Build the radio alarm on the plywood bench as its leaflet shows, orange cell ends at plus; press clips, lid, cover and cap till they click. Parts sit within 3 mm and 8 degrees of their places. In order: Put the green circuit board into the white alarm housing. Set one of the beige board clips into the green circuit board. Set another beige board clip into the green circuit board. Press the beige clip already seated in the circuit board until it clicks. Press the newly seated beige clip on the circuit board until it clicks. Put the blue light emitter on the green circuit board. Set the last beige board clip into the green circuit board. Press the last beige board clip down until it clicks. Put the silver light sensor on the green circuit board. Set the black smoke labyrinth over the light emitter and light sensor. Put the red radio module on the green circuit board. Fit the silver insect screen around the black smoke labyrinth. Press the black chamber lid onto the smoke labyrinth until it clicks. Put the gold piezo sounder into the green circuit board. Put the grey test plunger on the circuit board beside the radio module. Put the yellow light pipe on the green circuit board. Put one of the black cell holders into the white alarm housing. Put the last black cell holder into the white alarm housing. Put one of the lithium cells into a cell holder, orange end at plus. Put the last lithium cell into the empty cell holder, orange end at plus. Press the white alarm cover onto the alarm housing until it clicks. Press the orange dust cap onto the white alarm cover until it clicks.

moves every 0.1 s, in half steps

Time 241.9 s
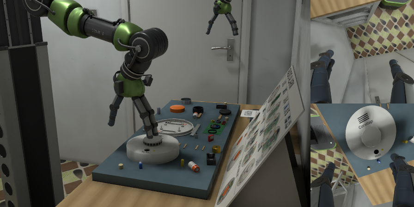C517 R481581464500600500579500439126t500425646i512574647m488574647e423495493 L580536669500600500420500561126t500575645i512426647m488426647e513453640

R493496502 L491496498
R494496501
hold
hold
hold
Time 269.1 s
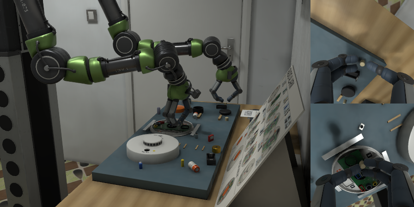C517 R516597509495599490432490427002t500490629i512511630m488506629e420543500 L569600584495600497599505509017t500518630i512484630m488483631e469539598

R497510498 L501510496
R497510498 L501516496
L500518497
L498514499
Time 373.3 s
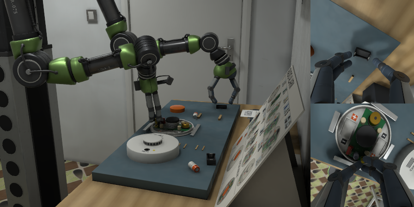C517 R496593517514599492521489403000t500492645i512510646m488503645e406545500 L564595571492598483600509504048t500533646i512468647m488468647e467540597

hold
hold
hold
hold
R499500502491500498500 L498508499500502500500
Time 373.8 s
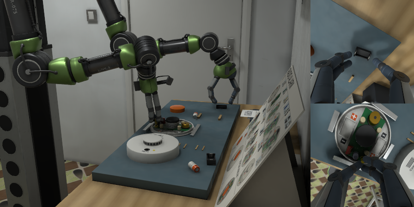C517 R496593517514599492521489403000t500492645i512510646m488503645e406545500 L564594571492598483600509504048t500533646i512468647m488468647e466540597

R498500503481500496500 L497516498
R498502506470498493500 L497520498502504501500
R498502506465498494500 L496520499t500495500i500505500m500504500
R498502506468500493500 L496514499t500494500i500506500m500505500
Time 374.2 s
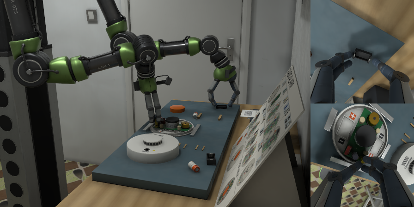C517 R496593517517596477522474406000t500492645i512510646m488503645e405545501 L564598571491598484600510502044t500531646i512470647m488470647e467540597

R499500504475500494500 L497508500501502498500t500494500m500505500
R498502503 L498502499t500494500i500506500m500505500
R497504500 Lt500499500i500501500m500505500
R497504500 Lt500497499i500503499m500501500
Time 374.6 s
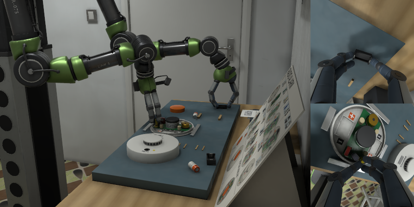C517 R496594517519593469521466408000t500492645i512510646m488503645e405545501 L564598571491598484600509501036t500528646i512472647m488476647e467540597

Lt500494498i500506498m500502499
R498502503 Lt500492498i500507498m500502499
R496500505502500501500 Lt500492498i500508498m500503499
R496500502512500501500
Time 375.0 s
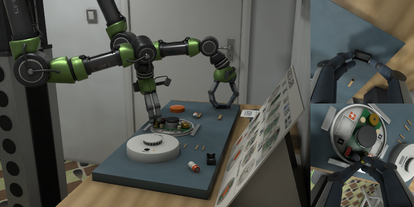C517 R496594518518593469521466408000t500492645i512510646m488503645e405545501 L564598571491598485600509501033t500525645i512472647m488478646e467540597

R498498496523500502500 Lt500494498
R500498490532500504500
R500498487536500505500
R500500490529500504500
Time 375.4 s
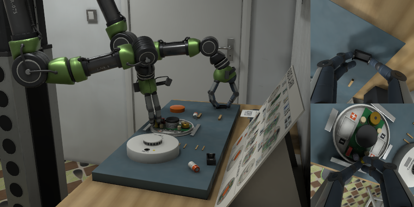C517 R496594517516597485521481404000t500492645i512510646m488503645e405545500 L564598571491598484600509501033t500525645i512472647m488478646e467540597

hold
R498502496i500493497
R498500499 L497498500
hold
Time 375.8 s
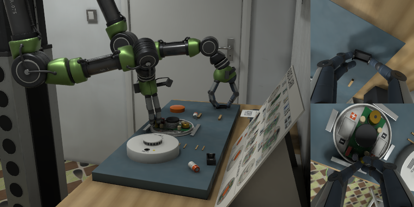C517 R496595517516598490522487403000t500492645i512509646m488503645e405545500 L564598571491598484600509501033t500525645i512472647m488478646e467540597

hold
R497500500
R497502500t500503499i500495498
Rt500501500i500498500
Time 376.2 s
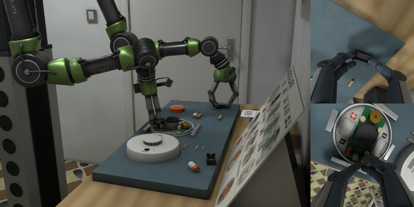C517 R496595517516598490522487403000t500492645i512510646m488503645e405545500 L564598571491598485600509501033t500525645i512472647m488478646e467540597

Rt500499500i500501500m500501500
Rt500498500i500502500m500503500
R498500499t500497499i500503499m500504500
Rt500496500i500504500m500505501
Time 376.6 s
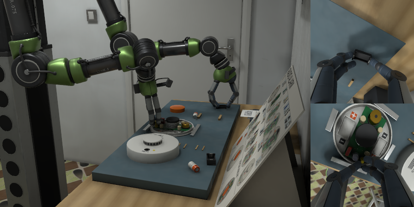C517 R496595517516598490522487403002t500489645i512512646m488506645e405545500 L564598571491598484600509501033t500525645i512472647m488478646e467540597

Rm500503500
Rm500502500
R498496499
R501482496500496500500i500503500
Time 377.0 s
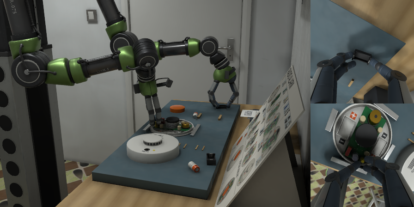C517 R496595517516598490522487403007t500487645i512514646m488509645e405545500 L564598571491598484600509501033t500525645i512472647m488478646e467540597

R503466490500488500500i500503500
R516456472500470497500t500499500i500499500m500503501
R527456450496450492500t500498500m500504501
R540464430491438478500m500504501
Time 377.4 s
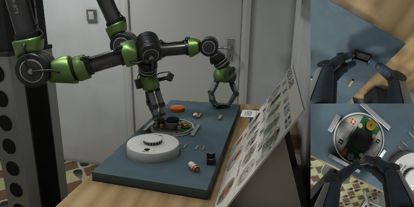C517 R499589512520598492537485408010t500486645i512514646m488511646e408545500 L564598571491598484600509501033t500525645i512472647m488478646e467540597

R544474418485430464500m500503501 L497496498
R545482416475428457500 L492486494
R540486420468424456500t500495500i500505500m500506500 L483474482
R536490427459422462500t500487500i500513500m500514500 L464462461500502500500
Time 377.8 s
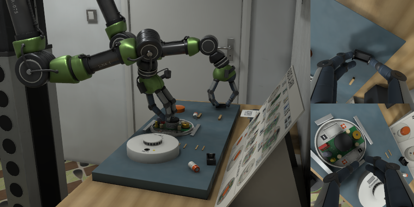C517 R507586499543590493563464431016t500483645i512516646m488516646e409545499 L563596569491598485600509501033t500525645i512472647m488479646e466540597

R536492432454420471500t500483500i500518500m500518500 L445454440500504500500
R536496437451420479500 L431450419500506500500
R535496439450420487500 L419448408
R534498441451418496500 L413450399499506502500
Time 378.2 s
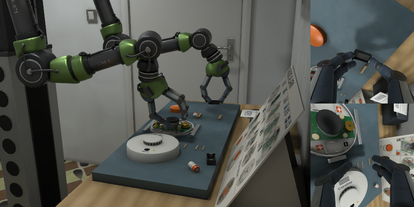C517 R513585489557582493578443474047t500468645i512532646m488531646e410545498 L553589557491598485600509499033t500525645i512472647m488479646e460542595

R533498442449418505500 L410454396499506502500
R536498442452418514500 L409458395499506502500
R537498440453418523500 L407462397499506502500
R539500437458420533500 L407466394499506502500
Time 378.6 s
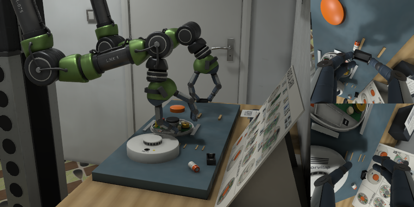C517 R519585480554584496582448524048t500467645i512532646m488532646e417544497 L539583541491598485600509496033t500525645i512472647m488479646e454543593

R543502435463422543500 L407470394499508502500
R547504430469428552500 L405478393
R550504425477430558500 L405484393500506503500
R551506421481430553500 L404496391499506502500
